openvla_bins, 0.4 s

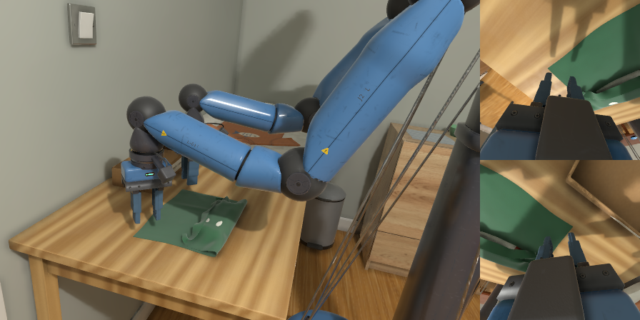R -142 49 942, -10 93 36, -47 -36 81, 33. L -205 120 739, -10 93 36, 87 -9 48, 33. Base. Camera 1220, 11 -93 -36

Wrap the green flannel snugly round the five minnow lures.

124 127 130 128 128 128 89 123 128 128 128 128 128 91 128 128 128
